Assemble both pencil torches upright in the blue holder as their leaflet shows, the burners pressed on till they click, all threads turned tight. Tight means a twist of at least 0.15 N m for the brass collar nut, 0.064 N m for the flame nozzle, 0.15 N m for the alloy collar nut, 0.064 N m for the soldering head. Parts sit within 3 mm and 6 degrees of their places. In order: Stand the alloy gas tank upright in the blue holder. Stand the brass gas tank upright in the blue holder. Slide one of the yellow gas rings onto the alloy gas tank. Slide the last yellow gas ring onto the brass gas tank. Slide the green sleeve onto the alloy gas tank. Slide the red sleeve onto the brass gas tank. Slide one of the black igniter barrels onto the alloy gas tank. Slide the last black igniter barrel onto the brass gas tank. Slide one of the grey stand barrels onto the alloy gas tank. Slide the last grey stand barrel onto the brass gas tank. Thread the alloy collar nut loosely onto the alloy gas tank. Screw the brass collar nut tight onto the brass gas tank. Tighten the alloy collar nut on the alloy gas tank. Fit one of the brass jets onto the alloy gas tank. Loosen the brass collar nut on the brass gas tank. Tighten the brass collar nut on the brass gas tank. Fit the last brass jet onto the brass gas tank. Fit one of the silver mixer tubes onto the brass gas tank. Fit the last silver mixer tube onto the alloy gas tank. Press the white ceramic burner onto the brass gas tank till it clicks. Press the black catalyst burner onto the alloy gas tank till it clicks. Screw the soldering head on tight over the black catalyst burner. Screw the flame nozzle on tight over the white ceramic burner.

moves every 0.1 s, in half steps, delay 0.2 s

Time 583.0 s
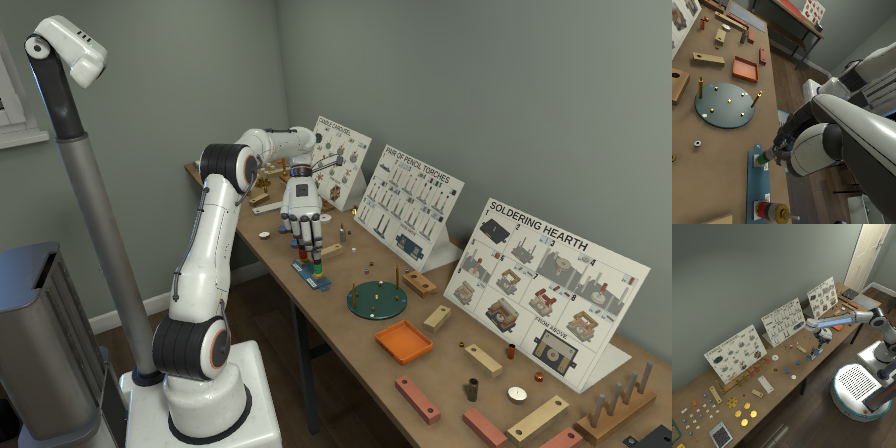C529 R470674541500600500503500400004t519554675i533581677m508578677r486561580l469559572e436587477

R500508498500418500500t500498500i500501500m500502500
R500510498500408500500t499498500i500502500m499503500
R500508498500404498500t499498500i500502500m500504500
R497508497500406498500t500494500i500507500m500509501r500499502l500499502
R497508497500414498500t501492500i499508500m501512501r500500505l501496504
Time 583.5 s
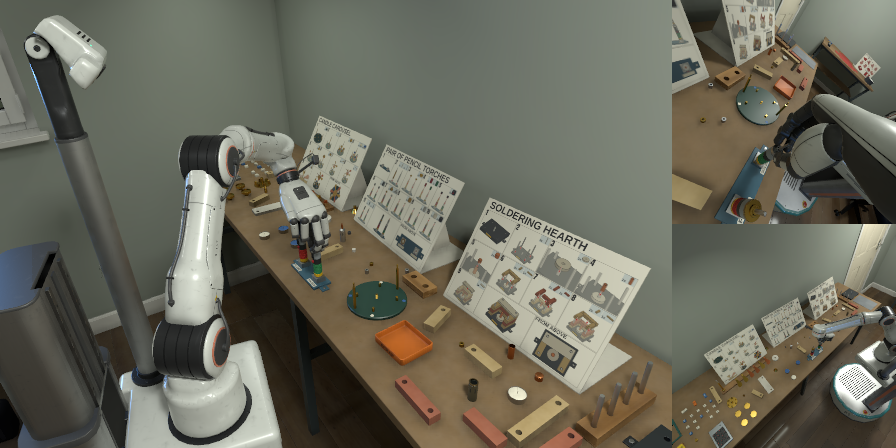C529 R470675541499600500568500427011t520550676i534585678m508580676r486561580l469559572e427576463

R499504496500434498500t502492500i499508500m501512501r500498505l501497507
R498498499501456498500t502496501i500502500m501505501r500497509l501499504
R498498499502478500500i500498500m500500501l501500503
R500498498502494500500m500497500r500501505l501500502
Rt500501500i500498500r500500503l500500502
